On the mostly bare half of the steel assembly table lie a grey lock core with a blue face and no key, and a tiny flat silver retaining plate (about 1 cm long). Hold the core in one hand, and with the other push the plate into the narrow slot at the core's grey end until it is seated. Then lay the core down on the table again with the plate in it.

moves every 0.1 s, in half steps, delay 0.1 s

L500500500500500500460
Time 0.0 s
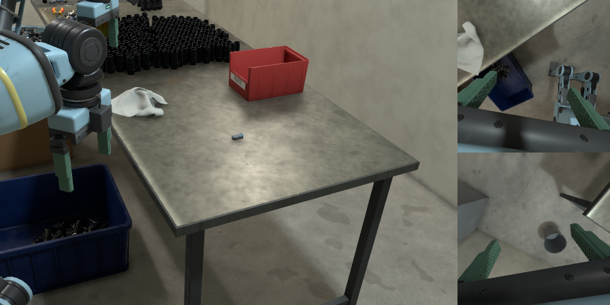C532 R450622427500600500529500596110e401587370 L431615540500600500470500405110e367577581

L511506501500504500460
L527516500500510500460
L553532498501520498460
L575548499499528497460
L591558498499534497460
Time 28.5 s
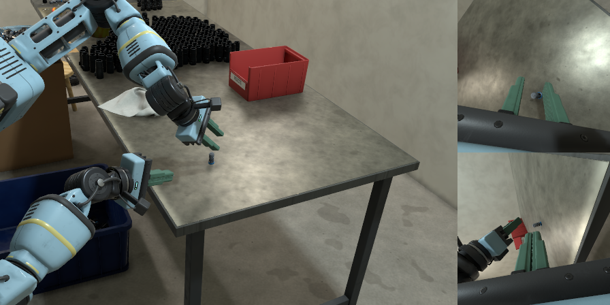C532 R479665489567529568484596475000e408665383 L505662525555573540474560425030e430588558

L497512510540528548500e531526480
L496512507538530549500e530526477
L496512507535528550500e531530475
L495514504531528552500e531534475
L495516504530528556500e529524466
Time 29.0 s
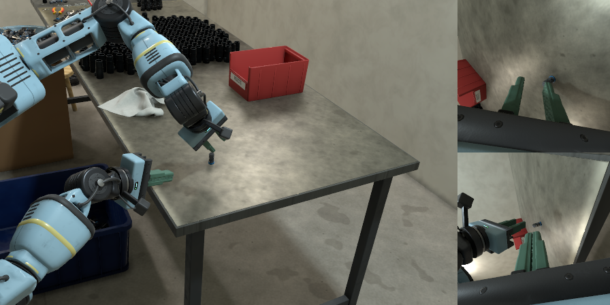C532 R479665489567529568484596475000e408665384 L505666527533576556430560460030e438595552

L494516503527528557500e529528466
L493518501522528557500e526528468
L493520501518528557500e526526464
L493518501516526556500
L494514499513520545500
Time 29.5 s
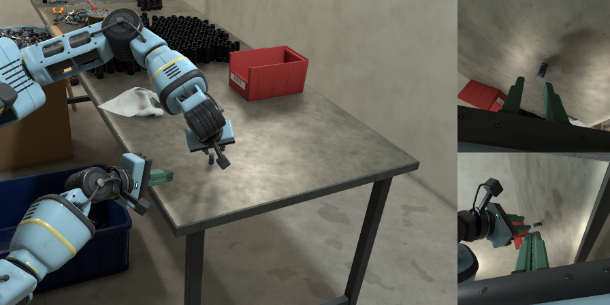C532 R479665489567529568484596475000e408665384 L503671528509574567402519492030e446603543

L496510500508514531500
L497506501503506515500
hold
L500500500500500500500
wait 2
L500508504
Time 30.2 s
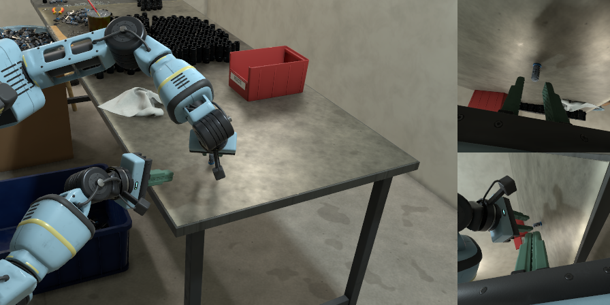C532 R479665489567529568484596475000e408665383 L502673528501571571400500501030e448605537

L498518508
L496526512
L498528512500502500492
L498526512
L498520512500500500500
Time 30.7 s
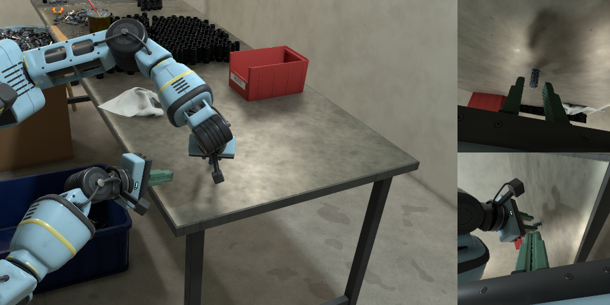C532 R479665489567529568484596475000e408665383 L502677530501571571400500502023e449607538

L499516511
L500512509
hold
hold
L500500500500500500478
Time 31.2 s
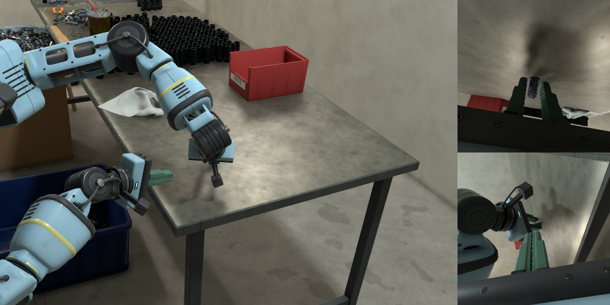C532 R479665489567529568484596475000e408665383 L501681533501571571400500502022e449609540

hold
hold
hold
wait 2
L500494500
L500488500
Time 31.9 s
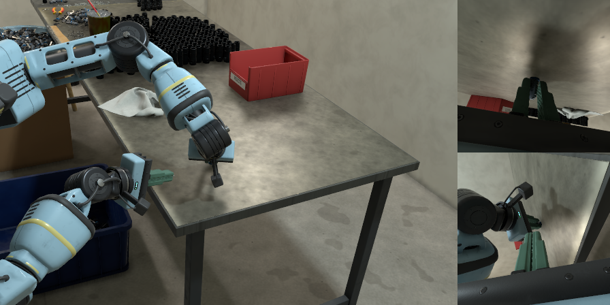C532 R479665489567529568484596475000e408665383 L501681533501571571400500502013e449609540

L502482501497496492500
L503480504494492481500
L503484508489488469500
L502488513483484459500
L504490513480480456500
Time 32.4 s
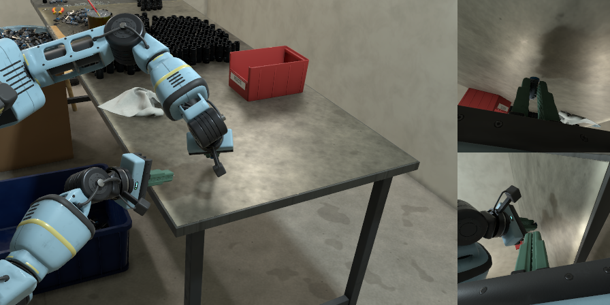C532 R479665489567529569484596475000e408665383 L502677534509574566402517494013e446606544

L505490512478480455500
L503492511477480454500e465504563
L502494510474478455500
L503496508472478458500
L502494505471478460500
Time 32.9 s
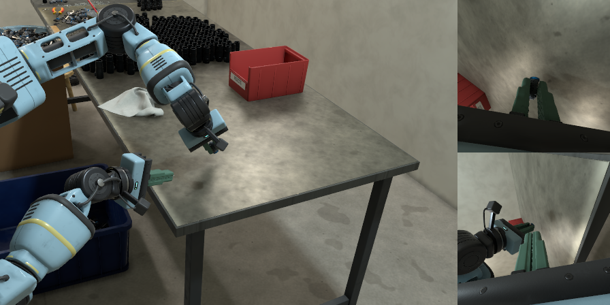C532 R479665489567529569484596475000e408665383 L503675537530580552420551468013e438605560

L500496504468476461500
L500498504466476462500
L501500503464478465500
L500500500463478467500
L498502499460478468500
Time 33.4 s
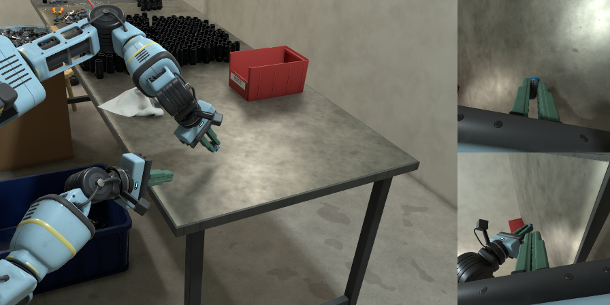C532 R479665489567529569484596475000e408665383 L503674538548581534450557435013e428610574

L498504499459478470500
L496504498458478472500
L496506495457480473500
L497508494455480474500
L497508494453480478500
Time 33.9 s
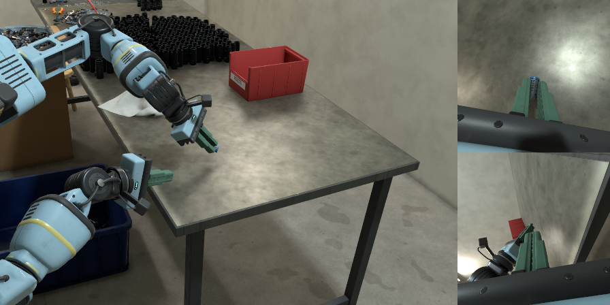C532 R479665489567529569484596475000e408665383 L503675537564576514479535409013e418619585

L497510494454482480500
L495512493459486483500
L497518494471490487500
L497524496484494492500
L500522500
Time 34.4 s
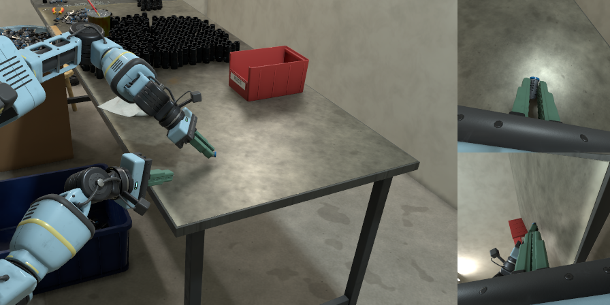C532 R479665489567529569484596475000e408665383 L502678535574568498495502400013e408627591

L500518500498500499500
L500510500
L500506500500500500512
hold
hold
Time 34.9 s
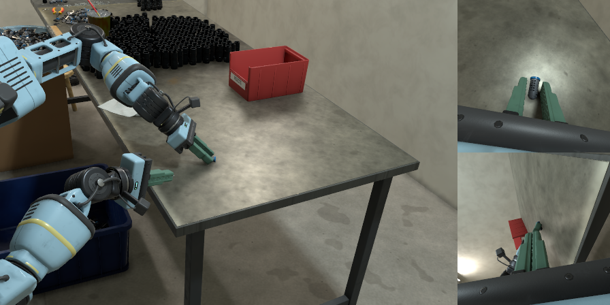C532 R479665489567529568484596475000e408665383 L502682535574567497495500400025e408628591

hold
hold
hold
hold
L502498501499500506500
L503496499500500513500
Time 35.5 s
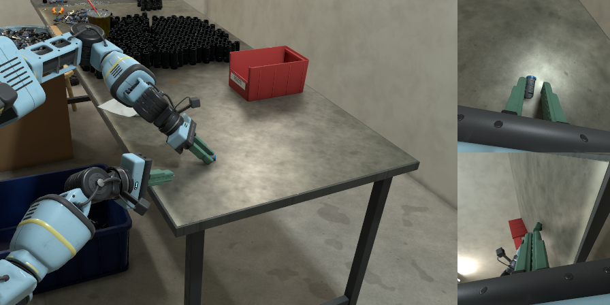C532 R479665489567529568484596475000e408665383 L502682535574567497495500400025e408628591

L506496501500500525500
L508500502501498537500
L509502500500498543500e550466469
L507504499502500544500e549468467
L507504499502500544500
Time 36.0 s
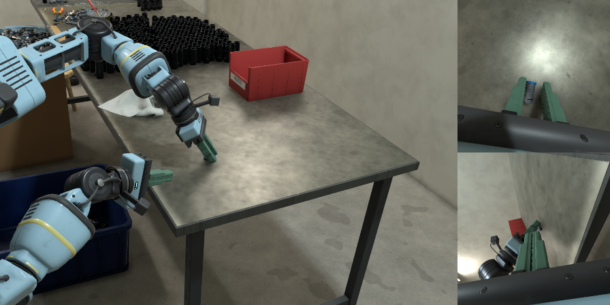C532 R479665489567529568484596475000e408665384 L503682535551586498496500400025e416622587

L507502499500500543500
L507504499498500542500
L504504500501500537500
L503504499501500523500
L501504498499500511500
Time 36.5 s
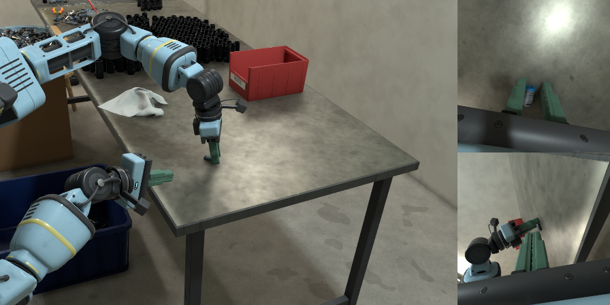C532 R479665489567529568484596475000e408665384 L505683535517599500495500400025e429614574

L500504500
hold
hold
L500490500
L500480500
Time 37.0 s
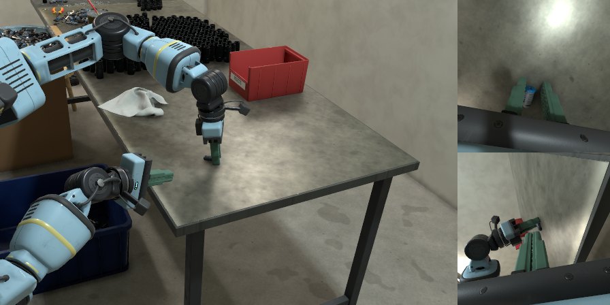C532 R479665489567529568484596475000e408665383 L505683535514599499495500400025e431614572

L500476500
L500478500502500501475
L496488503500500504500
L489496503501500507500
L481502506501502512500
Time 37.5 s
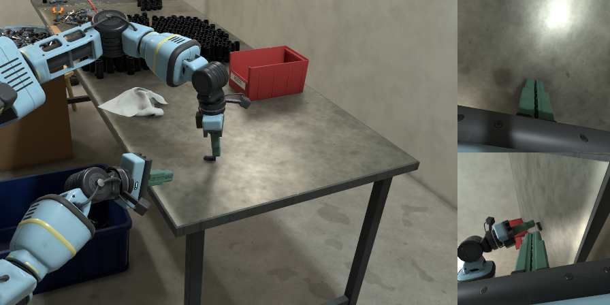C532 R479665489567529568484596475000e408665384 L505678535512599499495500400000e431612572

L478502507501502516500
L481506506501502516500
L487508504501502512500
L492508503
L497508501
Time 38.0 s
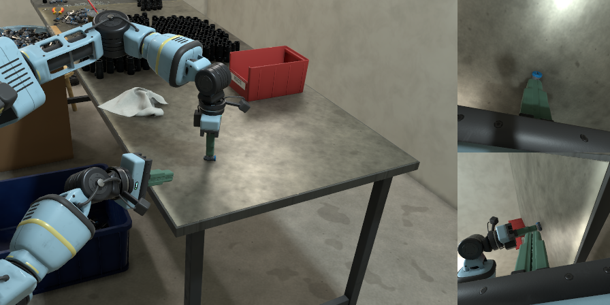C532 R479665489567529568484596475000e408665384 L500679537501600500493500400000e432612571

L500506500
L500504500
L499504497
L500504496
L500504491
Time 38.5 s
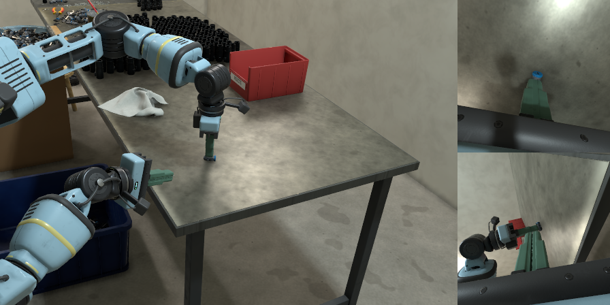C532 R479665489567529568484596475000e408665384 L500680537501600500493500400000e432613571

L499504488
L499504488
L499504493499500502500
L500502496
L500498500
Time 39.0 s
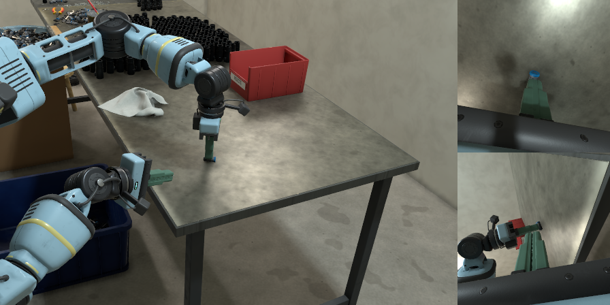C532 R479665489567529568484596475000e408665384 L500680534500600500493500400000e433612570

L504494502501500498500
L508490502501500494524
L515488501499500488500
L520488501498500483500
L520492501499500484500
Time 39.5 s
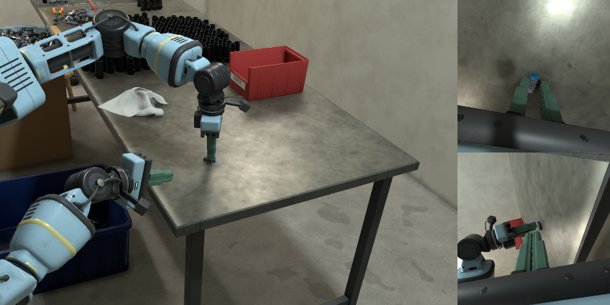C532 R479665489567529569484596475000e408665384 L502678534506600500493500400024e432612571

L515494501500500487500
L509498500
hold
hold
hold
L500506500
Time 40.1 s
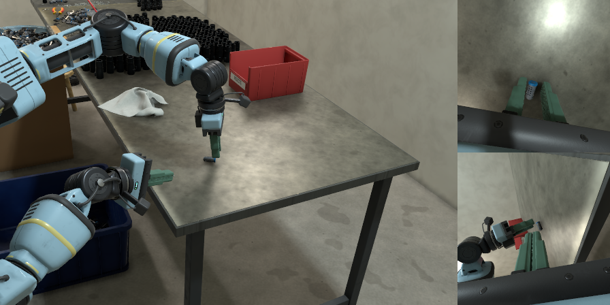C532 R479665489567529568484596475000e408665384 L505677534514599499493500400024e431612572

L503512499500502500500
L503516499
L502518501500502500500
L500516500
L500516500
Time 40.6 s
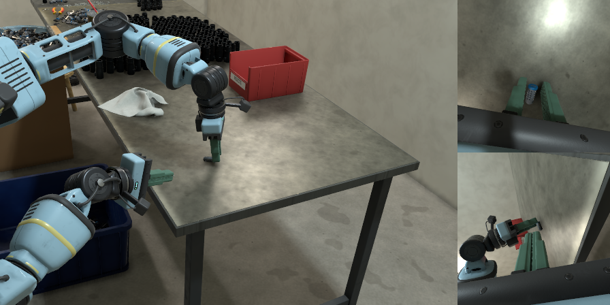C532 R479665489567529568484596475000e408665384 L505681534514599499492500400024e431613572

L500514500
L500512500
hold
hold
hold
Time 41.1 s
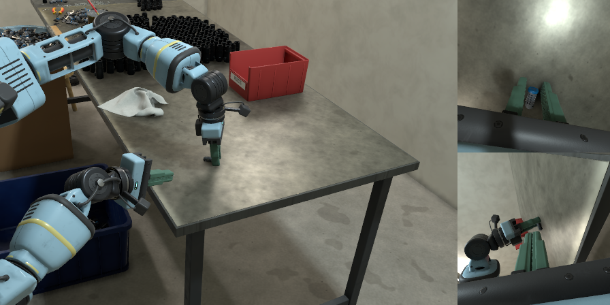C532 R479665489567529568484596475000e408665384 L505684534514599499492500400024e432614572

L500500500500500500476
hold
hold
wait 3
R500500496499498502500 L500496500
R502498492498498504500 L500490500
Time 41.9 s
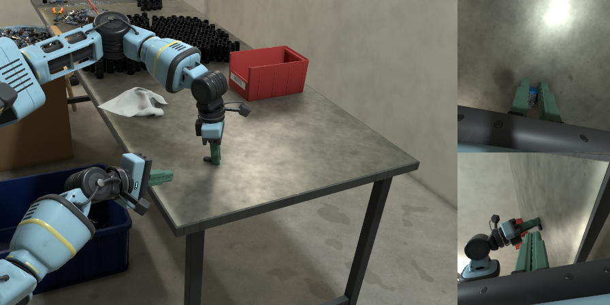C532 R479665489567529569484596475000e408665384 L505683534514599499492500400015e432613572

R504496488495496504500 L496478498
R504498484495494506500 L493466496498500499500
R504496479495494506500 L487452491498498495500e479496518
R504496479495494506500 L482446482498496487500
R505496482494494508500 L484454465493494474500
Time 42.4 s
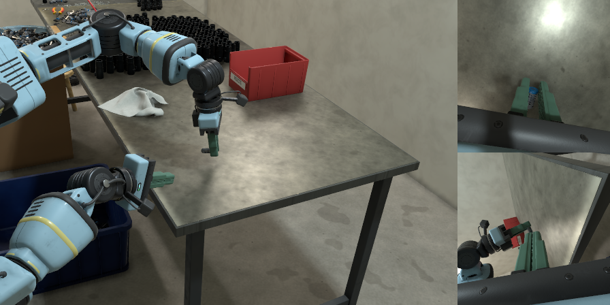C532 R479664485562535570481594471000e410659379 L503675533517599498493499400015e429612574

R506496480494494508500 L491466448489490460500
R503496481494494508500 L492474437486488452500
R503496481494494508500 L492476433484488449500
R506496480495494506500 L490478432481488445500
R506496480495494506500 L490482432480490447500
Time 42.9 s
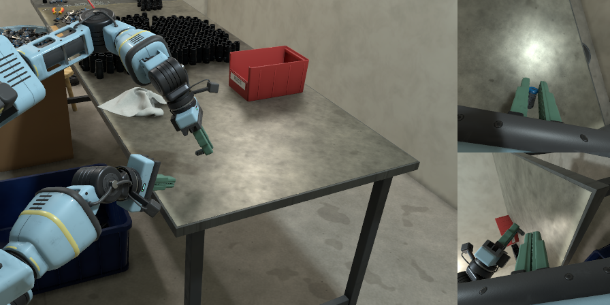C532 R480663480555543571476590464000e412650374 L500666518555583491501489401015e421614582

R505496482494494508500 L490484432479492449500
R504496484495494506500 L491484435479492449500
R507500490495496504500 L490486436478492448500e524522488
R509506500497496505500 L488490437478494448500e538526475
R511510513e503500511 L488496437478496448500e551528463
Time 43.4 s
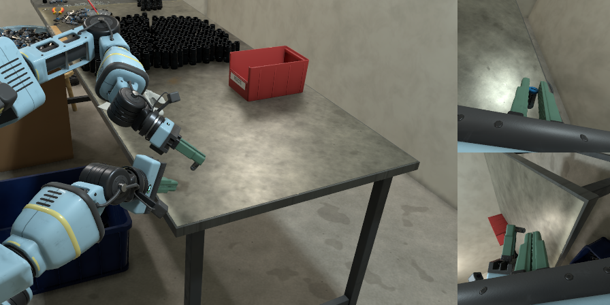C532 R482663476549549572473587459000e413644372 L496662501587546483498468405015e422619582

R516514517e504498522 L489498435477498450500
R513512518 L490502445479498458500
R509508514 L491506461484500469500
R503506506 L494508481493500483500
hold
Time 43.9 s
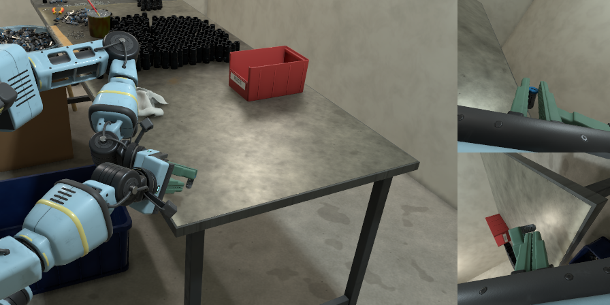C532 R485666480548550572472587458000e414644377 L493663487598509480486454413015e436626569

R500500500
L500498500500500500500
hold
R501502503
R502502505499500497500
R502504505
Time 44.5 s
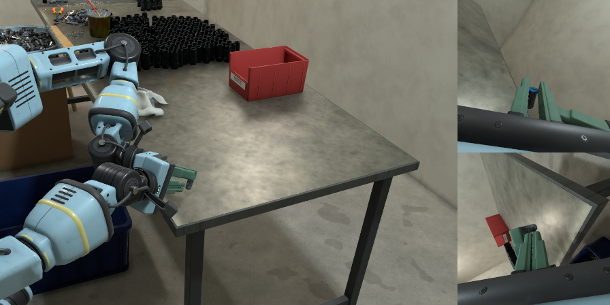C532 R485666481548550572473587458000e414644378 L493663487598507480485454413015e437626568

R502504505
R503504506501498498500
R503504506
R503506506
R502504505499498497500
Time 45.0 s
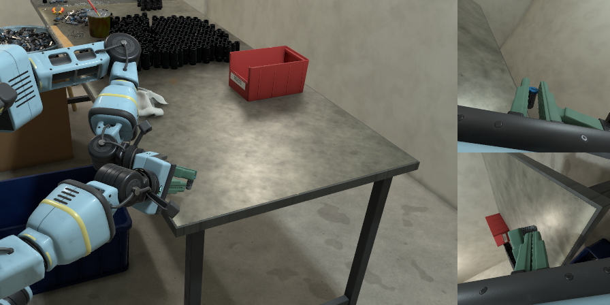C532 R486667482549549572474587458000e414645379 L493663487598507480485454413015e437626568

R501502503
R500502500500500500500
hold
hold
R501500503
R503500504
